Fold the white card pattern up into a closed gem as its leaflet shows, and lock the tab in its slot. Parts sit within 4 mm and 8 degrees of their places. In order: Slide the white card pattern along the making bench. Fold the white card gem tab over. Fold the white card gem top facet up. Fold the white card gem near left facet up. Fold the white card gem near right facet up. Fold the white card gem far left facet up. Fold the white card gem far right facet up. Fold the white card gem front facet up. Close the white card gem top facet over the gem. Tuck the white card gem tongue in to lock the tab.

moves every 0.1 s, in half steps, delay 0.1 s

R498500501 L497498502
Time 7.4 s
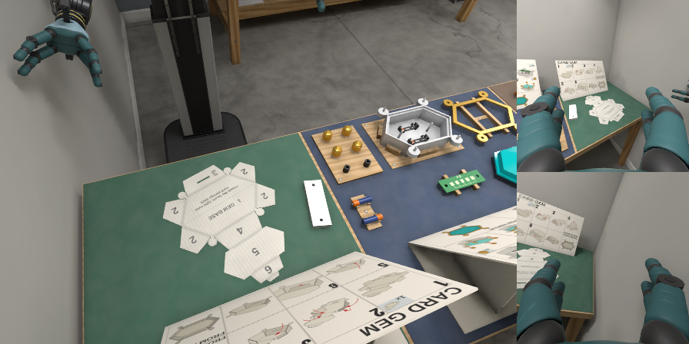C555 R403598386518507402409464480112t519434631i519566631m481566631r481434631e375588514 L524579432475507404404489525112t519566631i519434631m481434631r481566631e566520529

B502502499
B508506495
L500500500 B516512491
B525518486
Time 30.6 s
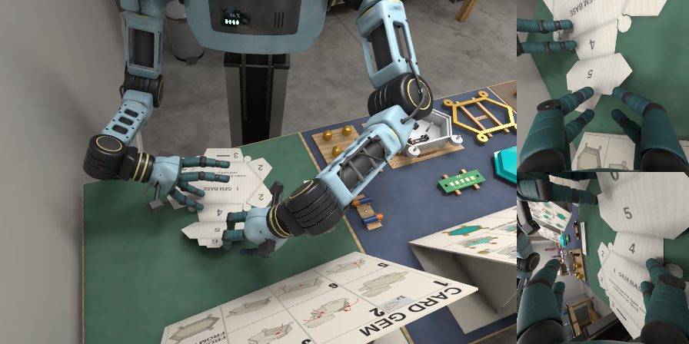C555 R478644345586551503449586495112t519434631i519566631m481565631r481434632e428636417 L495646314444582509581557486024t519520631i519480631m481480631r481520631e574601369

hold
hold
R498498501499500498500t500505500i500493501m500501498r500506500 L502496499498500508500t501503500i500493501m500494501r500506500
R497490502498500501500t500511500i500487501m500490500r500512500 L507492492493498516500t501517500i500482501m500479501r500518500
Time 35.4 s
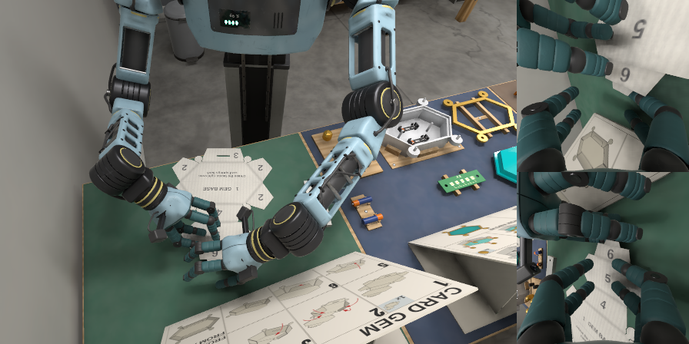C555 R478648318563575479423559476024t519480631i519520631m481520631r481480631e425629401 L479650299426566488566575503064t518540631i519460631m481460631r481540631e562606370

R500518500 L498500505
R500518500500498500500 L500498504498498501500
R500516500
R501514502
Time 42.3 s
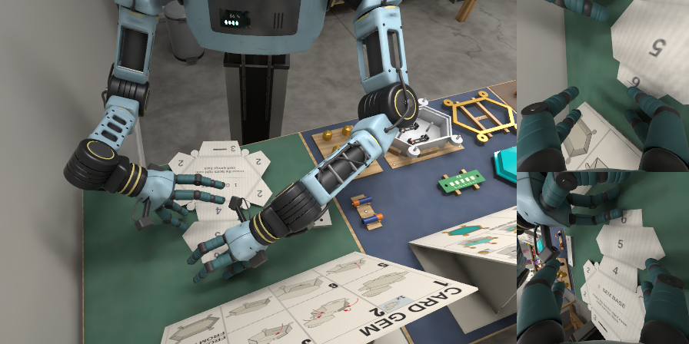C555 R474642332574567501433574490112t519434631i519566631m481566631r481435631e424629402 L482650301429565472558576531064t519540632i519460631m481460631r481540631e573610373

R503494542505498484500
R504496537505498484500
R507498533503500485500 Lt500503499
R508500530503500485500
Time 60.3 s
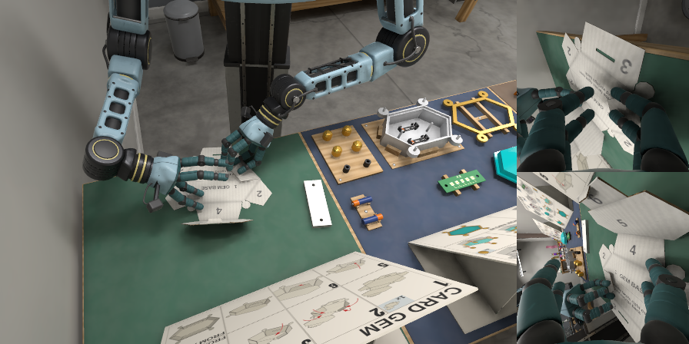C555 R478644345587550505450587493112t519434631i519566631m481566631r481435631e428607418 L489654368442569457567571523021t519518630i519480631m481480631r481517630e590603422

R496504505500500500500t500506500i500493500m500503497r500505500 Lr500506502
R479486519501502506500t500512500i500487500m500490500r500512500 L497506499t500505502
R458468535502506512500t500511500i500488500m500488500 Lt500505501r500506502
R435474555503516521500t500511500i500489500m500485501r500510499 L498508501r500507502
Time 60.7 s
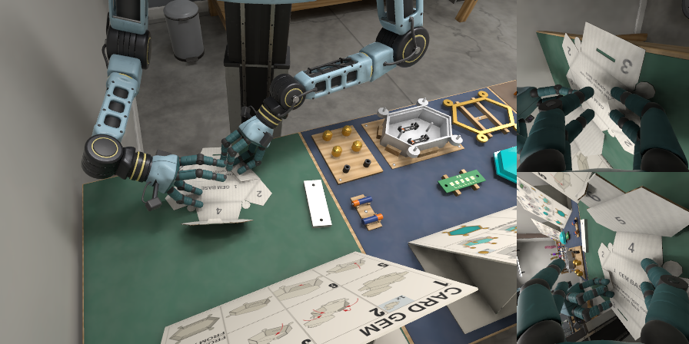C555 R476643346586552504449586494098t519443631i519557631m481562630r481442632e427607419 L489654368442569457567571523022t519518631i519480631m481480631r481518631e590604422

R419494568504524528500t500511500i500488500m500486501r500510500 Lt500506501
R413518578506528531500t500511500i500488500m500487501r500511500 Lr500508502
R416528584507530533500t500511500i500489500m500488500r500512500 Lt500507502r500509502
R428534588509532532500t500511500i500489500m500489500r500511500
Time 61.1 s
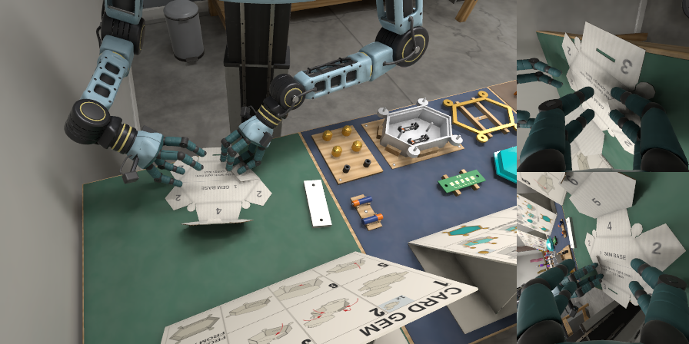C555 R463642357576565494436576503072t519456631i519544631m481545631r481454631e420606434 L489654368442569456567571522022t519518631i519480631m481480631r481518631e590604422

R441538595509534532500t500511500i500488500m500489500r500511500 Lt500508502r500509502
R455542599508536530500t500512500i500488500m500488500r500511500 Lr500510502
R464542596507534528500t500512500i500488500m500488500r500512500
R481538568506524519500t500511500i500488500m500488500r500512500 Lt500508502r500510502
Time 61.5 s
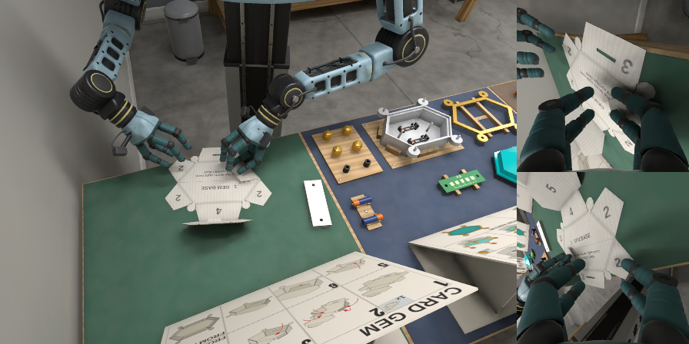C555 R452649372561577483425563521044t519471632i519531631m481532631r481467631e418602455 L489654368442569456567571522022t518519631i519480631m481480631r481519631e590603422

R494530533t500506500i500494500m500494500r500511500 Lt500509502r500510502
R502526508t500504500i500494500m500494500r500506500 Lr500510502
R505522497t500503499i500497499m500496499r500503499 Lr500511502
R507518496t500506498i500491498m500491498r500507498
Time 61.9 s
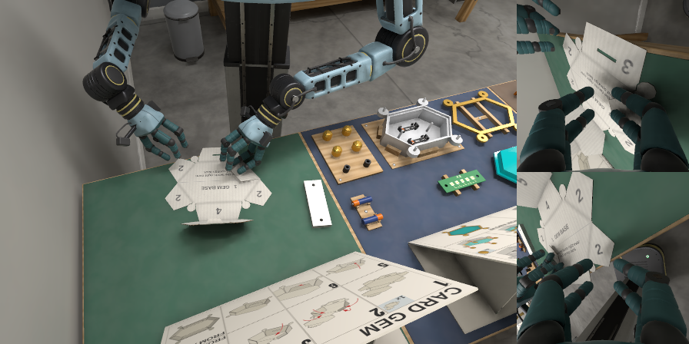C555 R451654378554582480423558528027t519479632i519522631m481523631r481478631e420599465 L489654368442568456567571522023t518519631i519480631m481480631r481519631e590604422

R505516497t500500499i500499500m500498500r500502500
Rt500498500 Lt501509502
Rt500497501i500504501
Ri500506502r500499500
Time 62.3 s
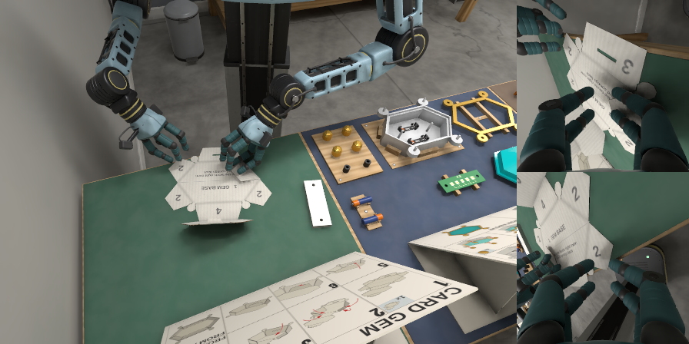C555 R451656378554582480423558528020t519480631i519516630m481520631r481480631e421599464 L489654368442568456567571522023t519519631i519480631m481480631r481519631e590603422

Ri500507502 Lt500510502r500511503
Ri500508502
Ri500509503 Lr500512503
R503504498i500510503 Lr500512502
R507504496 Lt501510502
R510504494i500511503
R512504493i500512503
R514504492i500512503
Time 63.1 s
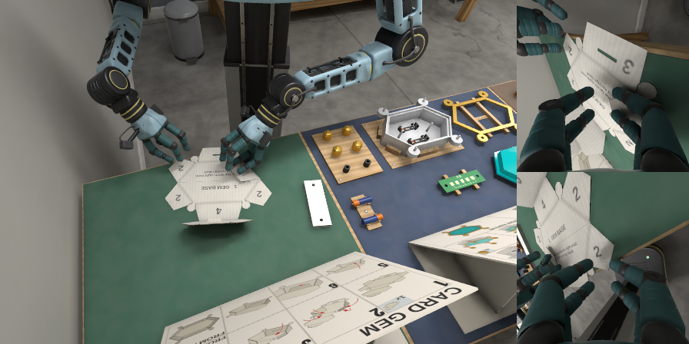C555 R452656378554582480423558528021t519480631i519516630m481520631r481480631e421600464 L489654368442568456567571522024t519520631i519480631m481480631r481520631e590604422

R514504492i500513504
R512506493
R510506494i500513504
hold
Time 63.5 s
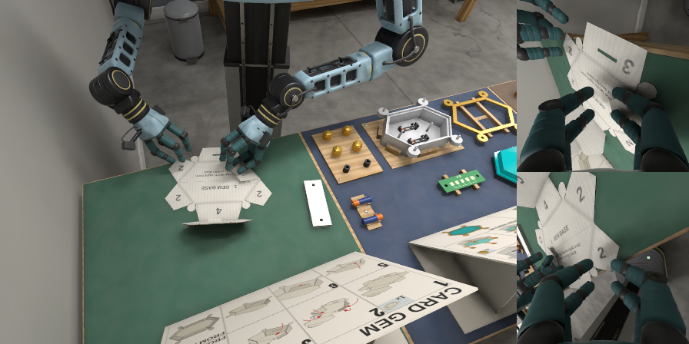C555 R453656377554582480423557528023t519480631i519519630m481520631r481480631e422600463 L489654368442568456567571522024t519520631i519480631m481480631r481520631e590603422

R509508495502500499500i500513503
R507506496
hold
R505502497i500512504
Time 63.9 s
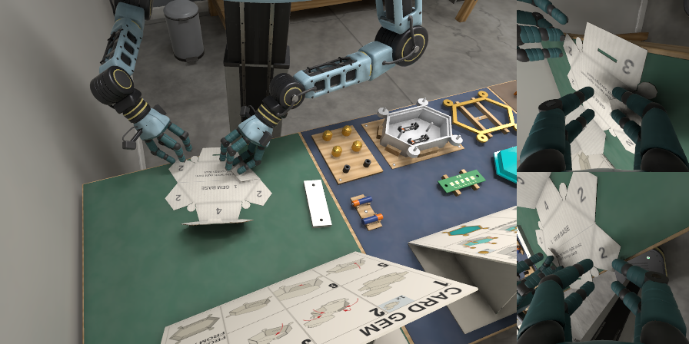C555 R454655377553582480423557528025t519480631i519520630m481520631r481480631e422600463 L489654368442568456567571522024t519520631i519480631m481480631r481520631e590603422

R505500497
R504496495
R504494495i500509503
R504488495i500508502
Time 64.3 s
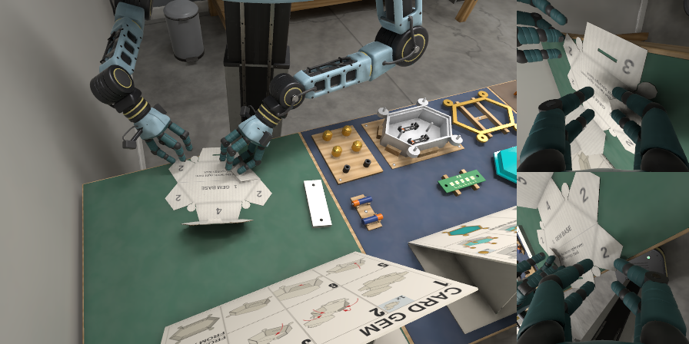C555 R454655376553582480423557528028t519480631i519523632m481520631r481480631e422600463 L489654368442568456567571522024t519520631i519480631m481480631r481520631e590604422

R506484494i500506501 Lt501510502
R506482494i500503500 Lr500512503
R509480495i500495498
R510480494i500492498
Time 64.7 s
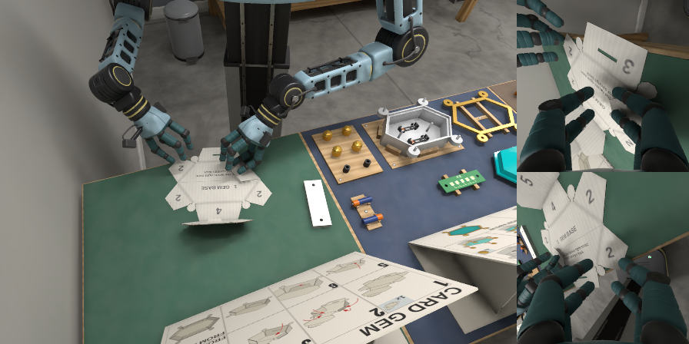C555 R455652376554582480423557528034t519480631i519529634m481520631r481480631e422600462 L489654368442568456567571522024t519520631i519480631m481480631r481520631e590604422

R512480493i500492498
R509484492
hold
hold
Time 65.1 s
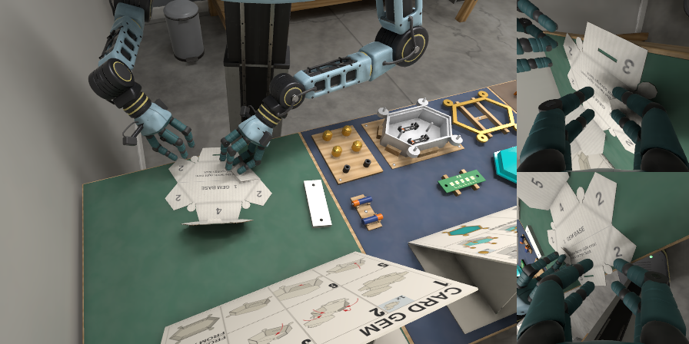C555 R457649375554582480423557528026t519480631i519522632m481520631r481480631e422601462 L489654368442568456567571522024t519520631i519480631m481480631r481520631e590604423

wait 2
Lt500510501
hold
R501502497
hold
R501502497 Lr500513502
Lt500509502
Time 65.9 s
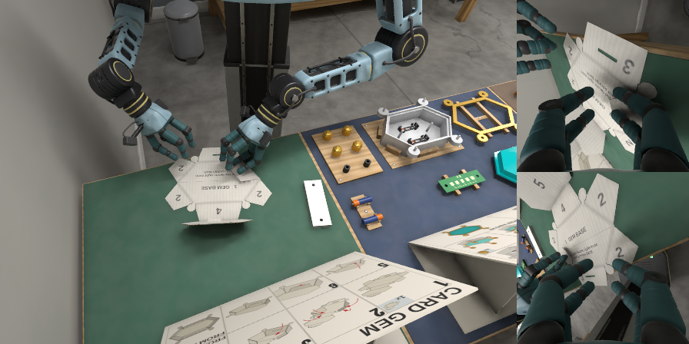C555 R457649374554582481423557528025t519480631i519521632m481520631r481480631e422601461 L489654368442568456567571522024t519521631i519480631m481480631r481520631e590604423

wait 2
R473514517
R452526529498500501500
R457534526 Lt500509503
R483532510
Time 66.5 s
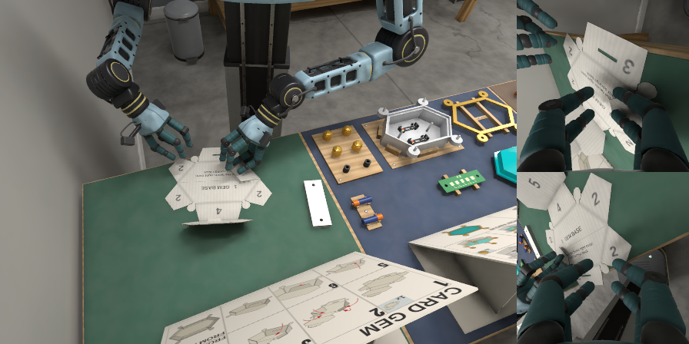C555 R454650376554582480423557528025t519480631i519521632m481520631r481480631e421600463 L489654368442568456567571522024t519521631i519480631m481480631r481520631e590604422

R503526498
R509520495 Lt500509502
hold
hold
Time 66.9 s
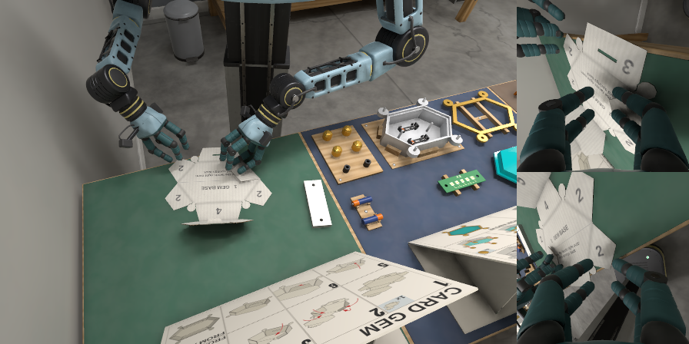C555 R452655377554582480423558528025t519480631i519520631m481520631r481480631e421599464 L489654368442568456567571522024t518520631i519480631m481480631r481520631e590603422

Lr500512502
Ri500502500
Ri500503500
hold
R501500497
R504500495i500504501
R508500493
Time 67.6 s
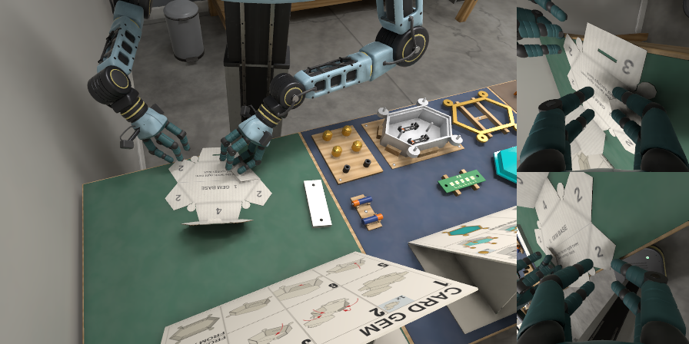C555 R452656377554582480423557528023t519480631i519519630m481520631r481480631e422600464 L489654368442568456567571522024t518520631i519480631m481480631r481520631e590603422

R512500493
R512502493i500503502
R512502493i500503502
R509502492
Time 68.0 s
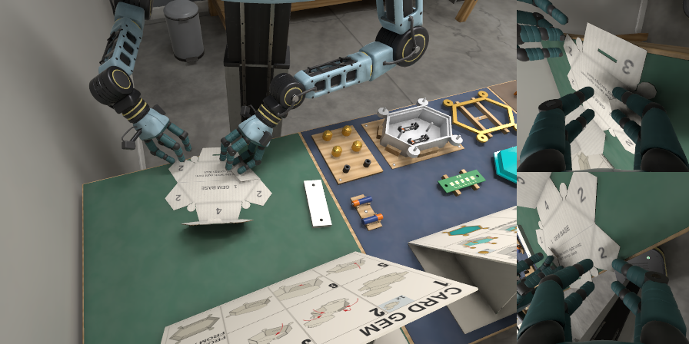C555 R453655377554582480423557528024t519480631i519520630m481520631r481480631e422600463 L489654368442568456567571522024t518520631i519480631m481480631r481520631e590603422

Lt501509501
hold
Lr500511502
hold
hold
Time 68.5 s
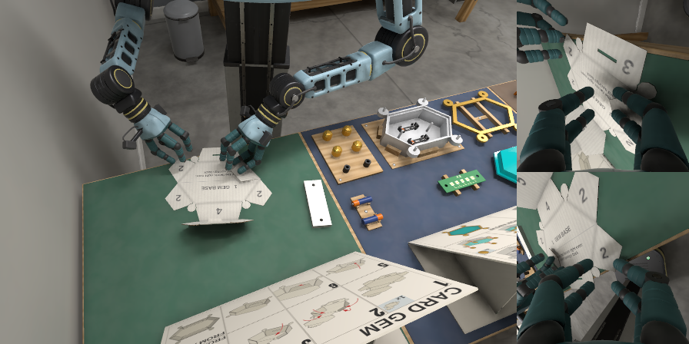C555 R454655376553582480423557528026t519480631i519522631m481520631r481480631e422600463 L489654368442568456567571522024t519521631i519480631m481480631r481521631e590603422

Ri500500501
Lt501508502
hold
R506504494i500499501
R506502494
R507500496 Lt500508502
R507496496i500498501
R505494497i500497500 Lr500510503
R504490495i500496500
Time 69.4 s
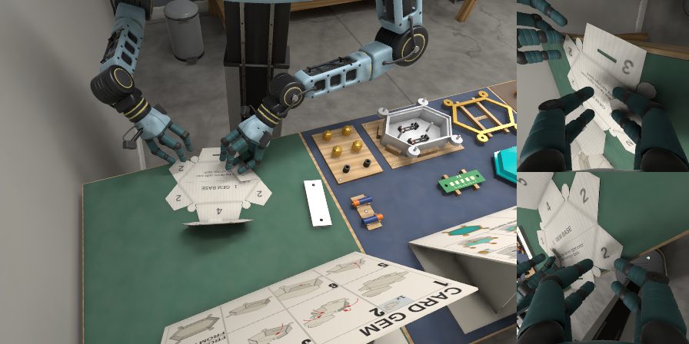C555 R454655376553582480423557528028t519480631i519523632m481520631r481480631e422600463 L489654368442568456567571522024t519520631i519480631m481480631r481521631e590604422

R504486495i500494499
R506482494i500493498
R508480493i500491498
R511480491 Lr500511502
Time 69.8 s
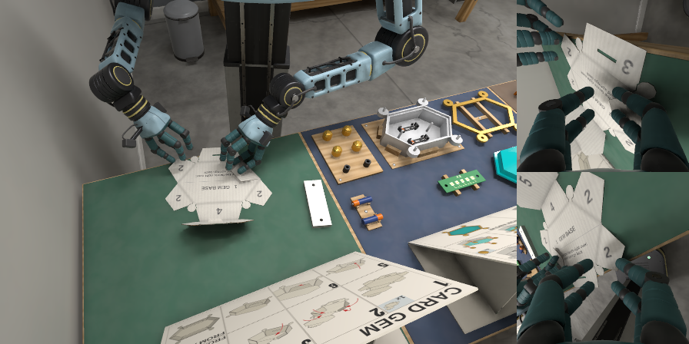C555 R455652376553582480423557528030t519480631i519525633m481520631r481480631e422600463 L489654368442568456567571522024t519520631i519480631m481480631r481520631e590604423

R513480490i500490497
R515480489i500489497
R517484490i500488497
R516490491i500489497
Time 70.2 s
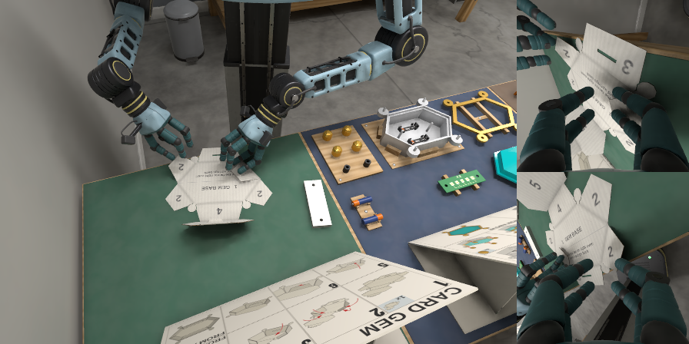C555 R455649375553582480423557528028t519480631i519523632m481520631r481480631e422601462 L489654368442569456567571522024t519520631i519480631m481480631r481520631e590603423

Ri500491498
R505500497
Ri500499500
Ri500502501
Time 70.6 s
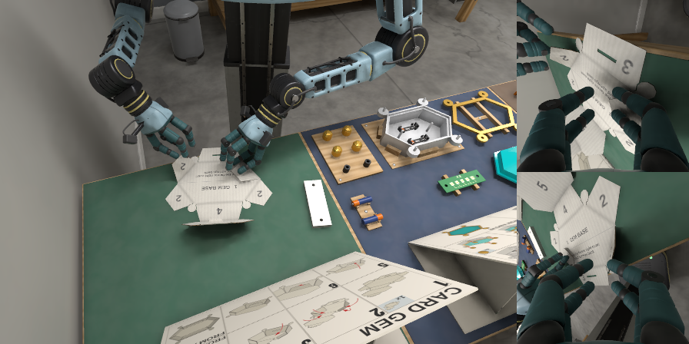C555 R457647374553582480423557528017t519480631i519513629m481520631r481480631e422601461 L489654368442568456567571522024t519520631i519480631m481480631r481520631e590604423

Ri500504502
R495504503i500505502
R483508507502498499500i500506502
R475516512i500507502
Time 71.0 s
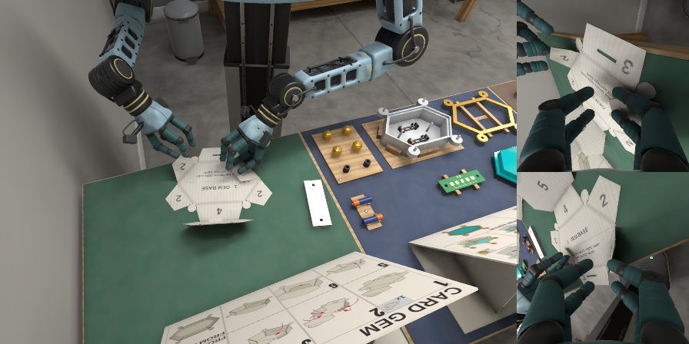C555 R457647374554582480423557528019t519480631i519514629m481520631r481480631e422601461 L489654368442568456567571522024t519520631i519480631m481480631r481520631e590604423

R471528514i500506502
R476534511i500503501
R486538508i500501500
R498528501
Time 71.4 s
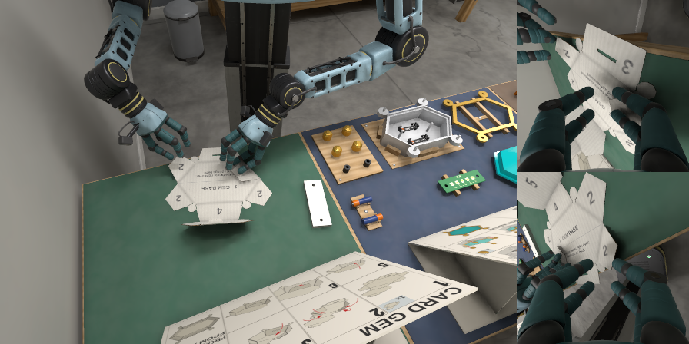C555 R453651377554582481423557527025t519480631i519521632m481520631r481480631e421600463 L489654368442568456567571522024t519520631i519480631m481480631r481520631e590604423

R505516497
R509500492
R513488490
R518480488
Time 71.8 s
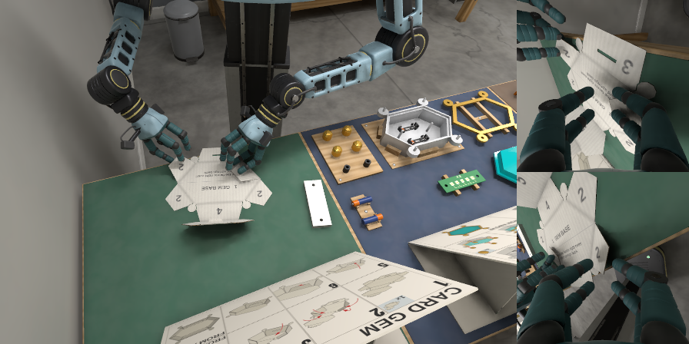C555 R453655377554582481423557528025t519480631i519521631m481520631r481480631e422600463 L489654368442568456567571522024t519520631i519480631m481480631r481520631e590604423

R522480486
R527484483
R530490481
R531492478498500497500i500499500
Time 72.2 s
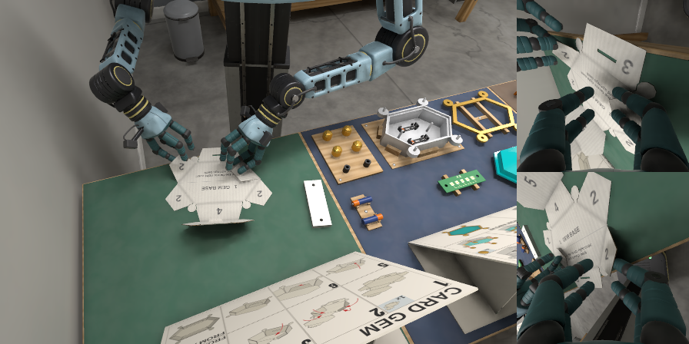C555 R457651375554582481423557528026t519480631i519521631m481520631r481480631e423601461 L489654368442568456567571522024t519520631i519480631m481480631r481520631e590604423

R531488478496500493500
R529486479496500489500
R531488478495500487500
R533496477494500485500
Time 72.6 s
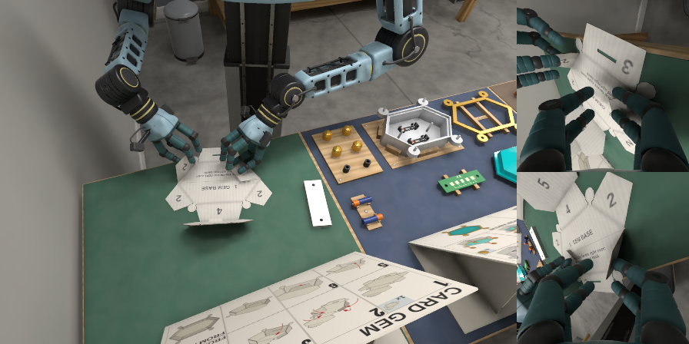C555 R462650371556580480424560527026t519480631i519521631m481520631r481480631e425603458 L489654368442568456567571522024t519520631i519480631m481480631r481520631e590604423

R534506479494500485500
R530514481494500485500i500498499
R523518485495500487500
R518520488491500491500
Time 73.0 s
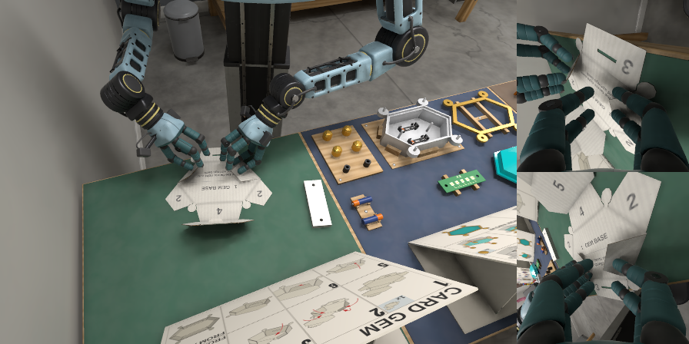C555 R468650368563574477430567525025t519480631i519521631m481520631r481480631e427605456 L489654368442568456567571522024t519520631i519480631m481480631r481520631e590604423

R512520493482500496500i500499500
R508520498478500501500
R505516502480500502500
R504514503486500503500
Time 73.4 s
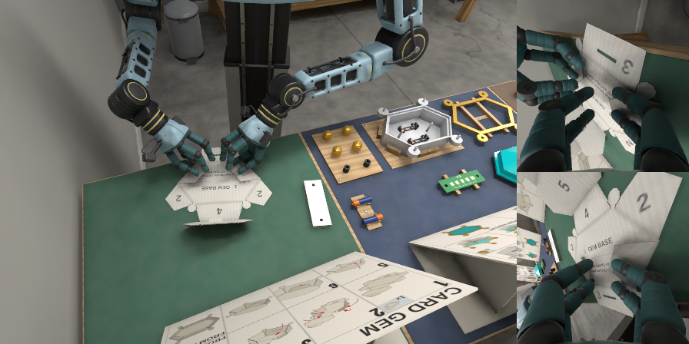C555 R470653366566570472432571519023t519480631i519519631m481520631r481480631e429605457 L489654368442568456567571522024t519520631i519480631m481480631r481520631e590604423

R501510502489500504500i500501500
R501510502490500503500i500502501
Ri500503501
Ri500504502m500503501
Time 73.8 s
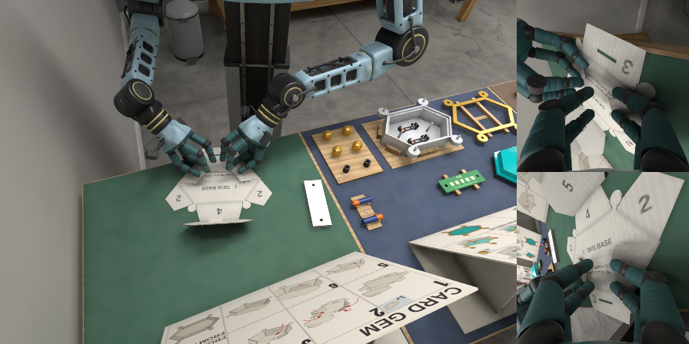C555 R470654366564569466431571513022t519480631i519517630m481518630r481480631e430604460 L489654368442568456567571522024t519520631i519480631m481480631r481520631e590604423

Ri500505502m500505501
Ri500506502
Ri500507502m500506502
Ri500508502m500507502 L500508500504500500500t500509502
L506496499515500503500
Ri500509502m500508502 L515480503526498506500t500509501
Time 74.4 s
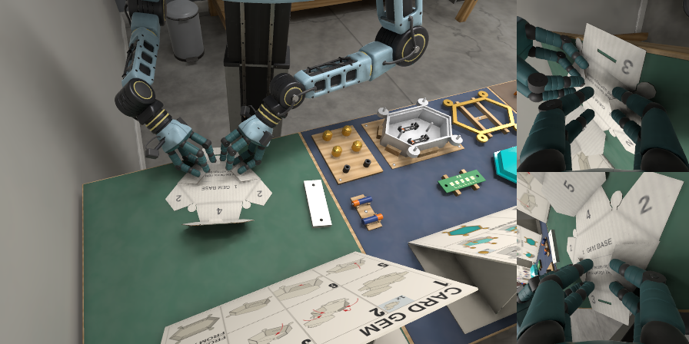C555 R470654366564568465431571512021t519480631i519517630m481517630r481480631e430604460 L489654368442569456567571522024t519520631i519480631m481480631r481520631e590604422

R502506499i500510502m500509502 L536462519531498499500r500510502
L555450536529500491500t500502500r500506501
Ri500511503m500510502 L571456536524506482500t500494499r500495499
Ri500511503 L575470520516514480500t500492499r500492498
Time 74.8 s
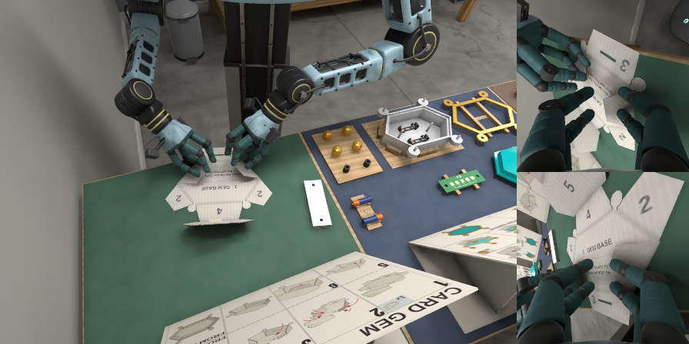C555 R470654366564568465431571512022t519480631i519517630m481517630r481480631e430604460 L494649371442574466566567533032t519529632i519480631m481480631r481529633e595600419

Ri500512503m500510503 L569484480510526485500r500492498
Ri500512503m500511503 L555494442506534490500
L543498414503540496500
Ri500513503 L537502399502542499500
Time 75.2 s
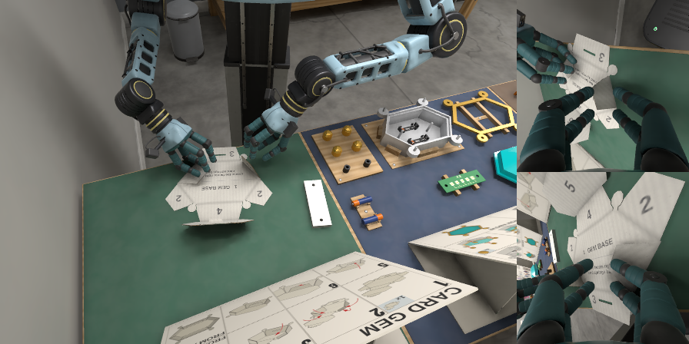C555 R471654366564568465431571512022t519480631i519518630m481518630r481480631e430604460 L504645372447581476575558531025t519521631i519480631m481480631r481522631e604593413

Rm500511502 L533504392501544502500r500499500
Ri500514503m500512502 L526510387501542502500
L513520385500538500500
L503534391501534497500
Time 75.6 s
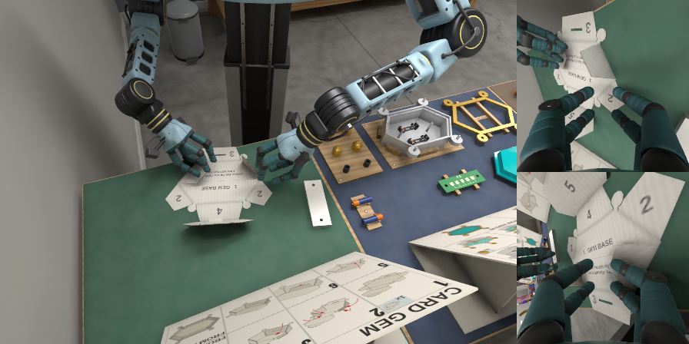C555 R471654366564568465431571512023t519480631i519518631m481519631r481480631e430604461 L511646354443582492581558510024t519521631i519480631m481480631r481521631e604587401

Ri500515503m500513503 L495540425499522498500
L491540464499512498500
Ri500516503 L492532493
Rm500514503 L495524503
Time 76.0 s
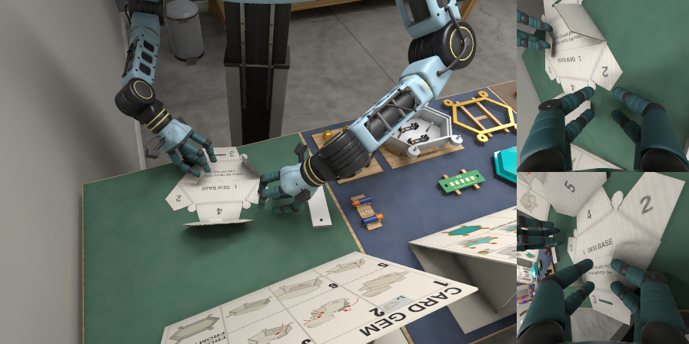C555 R471654366564568465431571512023t519480631i519518631m481519631r481480631e430604461 L511652340442582502582558498024t519521631i519480631m481480631r481520631e595588391

hold
Ri500516503
Ri500517503
Rm500514502
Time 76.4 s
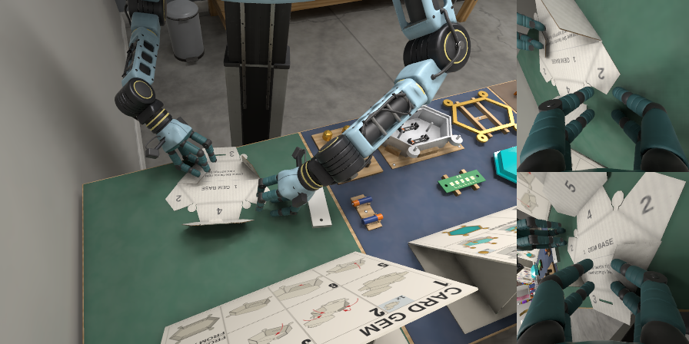C555 R471654366564568465431571512023t519480631i519519631m481519631r481480631e430604460 L511655340443582502582557497024t519520631i519480631m481480631r481520631e594589392

Rm500515502
Ri500518503
hold
Ri500518503m500515503 L499502498
hold
Ri500519503
Rm500515503
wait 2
Ri500519503m500516503 L495502498
L491502500t500501500
L489502504
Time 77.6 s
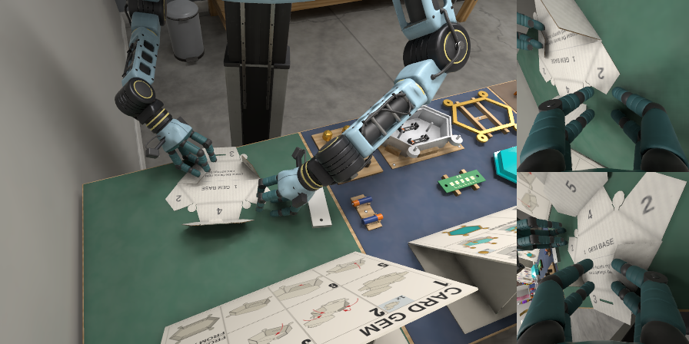C555 R471654366564568465431571512024t519480631i519519631m481520631r481480631e430604461 L511655340443582501582557498023t519520631i519480631m481480631r481520631e593589391

Ri500519503 L485502506
Ri500520503 L485500506r500501500
Rm500516502 L487500505
L490500503
